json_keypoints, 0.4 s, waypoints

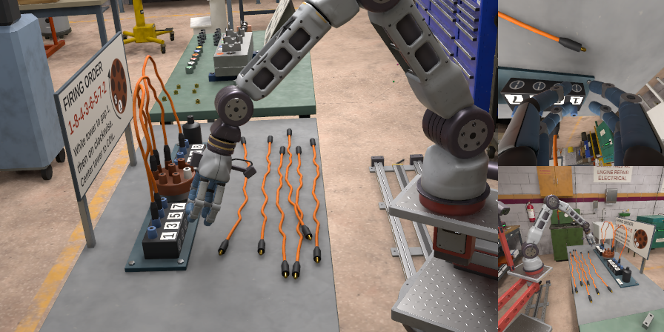R 824 -390 106, 36 -20 -91, 69 71 12, 24, tips 18 -20 147, 18 20 146, -18 20 147, -18 -20 146. Base. Camera 1684 408 773, -72 -54 -43, -57 82 -8
{"arm": {"points": [779.8, -365.8, 214.8, 808.3, -405.7, 103.1, 838.8, -374.1, 108.3], "thumb": [18.2, -20.3, 146.5], "index": [18.4, 19.9, 146.3], "middle": [-18.4, 20.1, 146.7], "ring": [-18.4, -20.3, 146.5]}, "base": [0.0, 0.0, 0.000]}

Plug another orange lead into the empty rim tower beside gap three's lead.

{"arm": {"points": [796.5, -366.7, 220.0, 814.8, -398.9, 103.6, 823.9, -354.6, 101.6], "index": [18.4, 19.5, 146.9], "middle": [-18.4, 20.5, 146.8], "ring": [-18.4, -20.1, 146.7]}, "base": [-0.5, -0.3, 0.000]}
